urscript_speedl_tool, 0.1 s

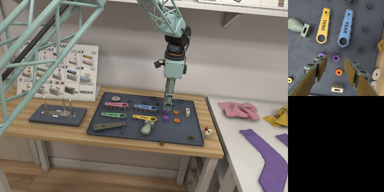R 161 565 890, 0 100 0, 6 0 100, 54. Base. Camera 644, 4 52 86, 100 -8 0

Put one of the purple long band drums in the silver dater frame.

speedl(in_tool([-0.003, 0.000, 0.031, 0.01, 0.02, 0.00]), a=5)
rq_move(198)
set_base([0.000, 0.000, 0.00])
